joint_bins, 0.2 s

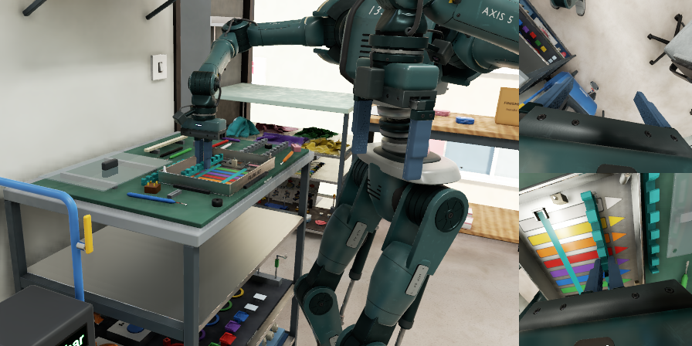R joints 84 47 -108 104 -99 68 13, 432 -209 884, -1 1 -100, 72 -69 -1, 11. L joints 19 86 -4 105 90 -105 16, 360 478 1089, 0 0 -100, 0 100 0, 110. Torso joints 458. Base. Camera 725 993 1251, -34 -89 -30, -94 34 4

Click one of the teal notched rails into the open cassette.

122 130 135 113 154 124 101 1 127 129 128 128 128 129 128 255 128 128 128 128
